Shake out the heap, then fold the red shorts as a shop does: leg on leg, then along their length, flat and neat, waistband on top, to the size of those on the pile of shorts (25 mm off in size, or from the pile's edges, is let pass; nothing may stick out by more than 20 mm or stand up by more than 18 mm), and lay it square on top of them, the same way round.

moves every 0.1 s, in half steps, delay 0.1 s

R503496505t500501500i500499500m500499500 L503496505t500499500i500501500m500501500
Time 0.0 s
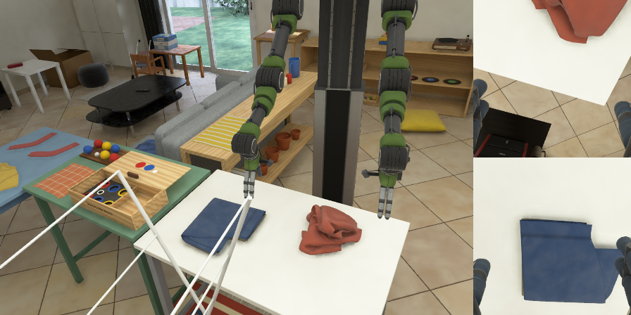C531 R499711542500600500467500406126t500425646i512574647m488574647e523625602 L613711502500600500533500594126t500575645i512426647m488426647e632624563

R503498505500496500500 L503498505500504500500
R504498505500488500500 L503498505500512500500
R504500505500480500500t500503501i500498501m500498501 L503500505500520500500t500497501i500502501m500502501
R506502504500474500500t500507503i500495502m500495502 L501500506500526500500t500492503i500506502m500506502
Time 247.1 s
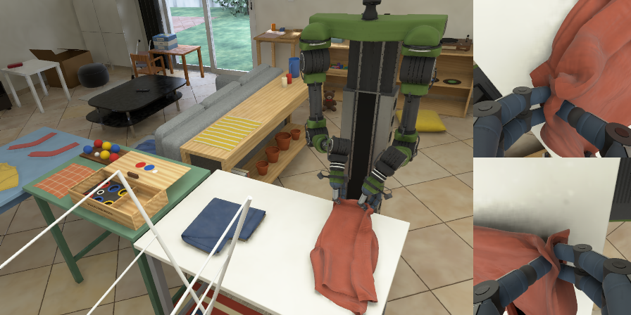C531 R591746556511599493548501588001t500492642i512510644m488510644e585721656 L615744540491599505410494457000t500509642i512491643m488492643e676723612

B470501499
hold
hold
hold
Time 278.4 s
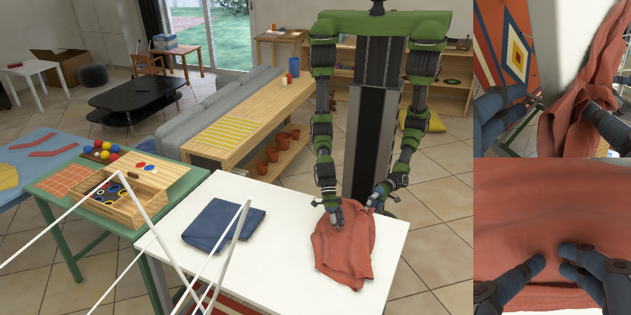C531 R583763531529594482536507593012t500485645i512514647m488514646e586713643 L622772557435552445460415466052t500535645i512466647m488466646e706715657

L504502503
L506502504501500497500
L509500505t500499501
L511500504
L511500506
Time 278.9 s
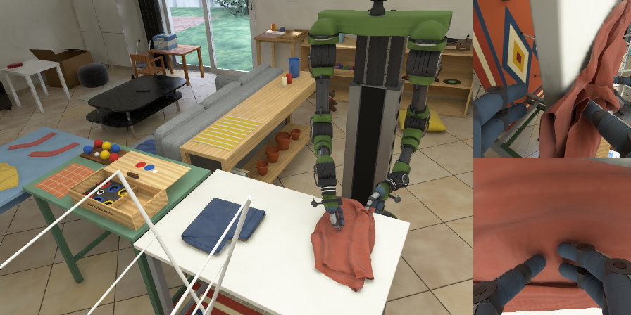C531 R583763531529594482536507593012t500485645i512514647m488514646e586713643 L623772558435553445459415466053t500536645i512466647m488466646e706715658

L511502506t500498500
Ri500503501 L512502507
L514502507
L514502507
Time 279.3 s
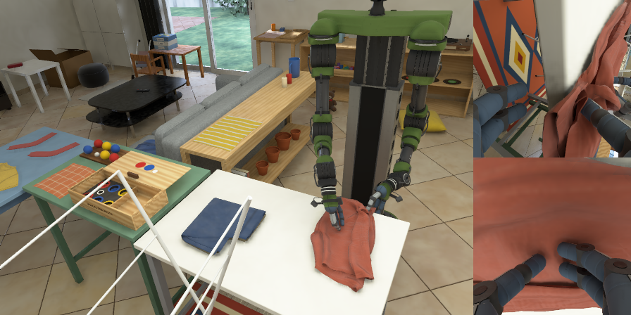C531 R583763531529594482536507593012t500485645i512514647m488514646e586713643 L625772558435553446459415466053t500536646i512466647m488466646e706714660

L513500505t500497499
L511500506
Ri500503502 L509500505
L508502503
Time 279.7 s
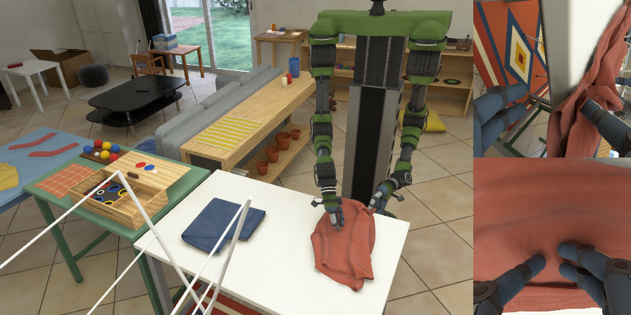C531 R583763531529594482536507593012t500485645i512514646m488514646e586713643 L627772559435553446459415466053t500536646i512466647m488466646e705714661

L505502502
Lt500496499
hold
hold
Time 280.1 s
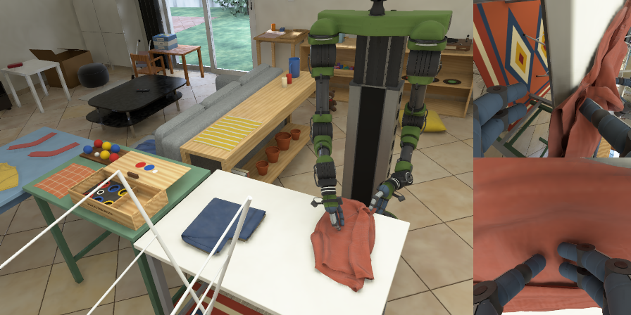C531 R583763531529594482536507593012t500485645i512514646m488514646e586713643 L627772559435553446459415466053t500536645i512466647m488466646e704714662

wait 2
R499510503
Lt500495500
hold
R498510501
R496510500500502500500
R492512497
R489512496i500502502
R488510497500502500500 Lt500495499
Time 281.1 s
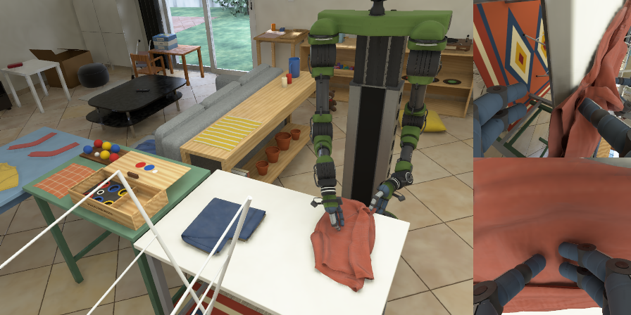C531 R582763531529594482537507593013t500485645i512516647m488514646e586713642 L628772559435553446459415466052t500536646i512466647m488466646e704714662

R487510495500502500500
R485512496502504499500i500500501
R485512496i500499501
R485512496i500497500
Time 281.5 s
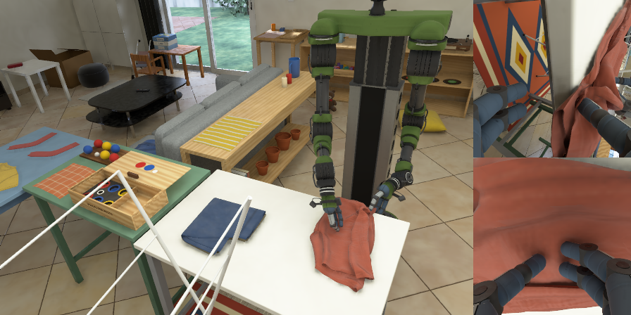C531 R581763530529594482538506592014t500485645i512518648m488514646e585712641 L628772559435553446459415466052t500535645i512466647m488466646e704714662

R485512496500502500500i500496500
R485510496500502500500
R487510495i500495500
R488510497500502500500
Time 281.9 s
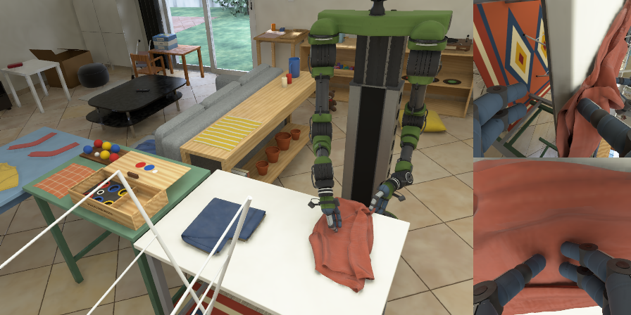C531 R579763529529594482539505592014t500485645i512517648m488514646e585712640 L628772559435553446459415466052t500535645i512466647m488466646e704714662

R490510498i500494499 Lt500496500
Ri500494499
Ri500493498
hold
Ri500493498
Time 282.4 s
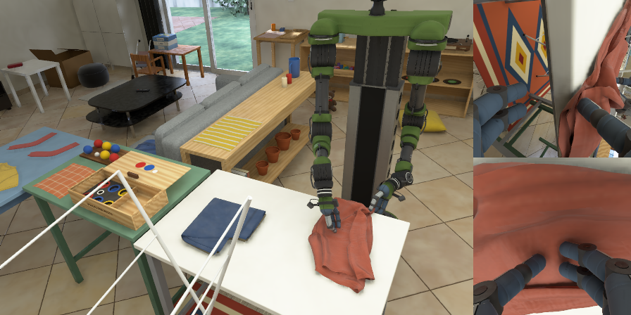C531 R578763528529594482540505591013t500485645i512515647m488514646e584711639 L628772559435553446459415466052t500535646i512466647m488466646e704714662

R496508502498500501500i500494499
hold
R498508501
L500500500t500497499
R498510501 L500498500
L501494502500502500500t500497500
L502490504
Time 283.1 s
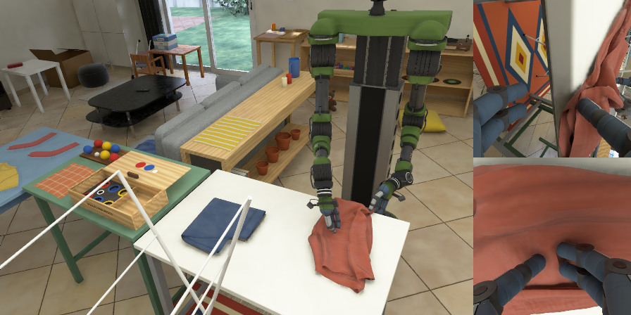C531 R578763528529594482540505591011t500485645i512513646m488514646e584711639 L628772559435553446459415466051t500534645i512466647m488466646e704714662

Ri500498500 L502486504t500498500
L501484502
R499510503i500500501 L501482502t500502500
Ri500501501 L500480500
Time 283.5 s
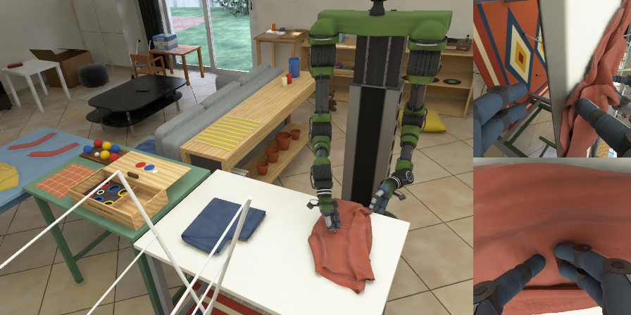C531 R578763528529594482540505591011t500485645i512511645m488514646e584711639 L628770560435553446459415466049t500532645i512466647m488466646e704713664

Ri500502501 L498476501
L497476499t500502500
Ri500503502 L495474498t500501500
R499510503t500501500i500504502 L492478497
